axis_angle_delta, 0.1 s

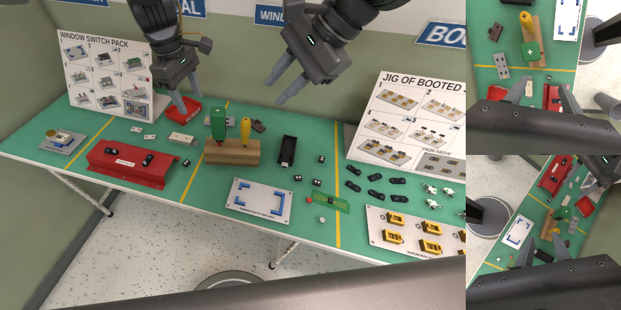R 452 -132 369, 17 43 -88, 88 33 33, 35. L 564 54 271, -6 -17 -98, -84 53 -4, 62. Base. Head -6 53. Camera 124 -8 607, 60 -7 -80, -11 -99 0

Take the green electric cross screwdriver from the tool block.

right position: 0.0 0.0 0.0
left position: 0.9 -4.0 -0.3; rotation: -0.10 0.12 0.99 16.4
base: 0.0 0.0 0.0
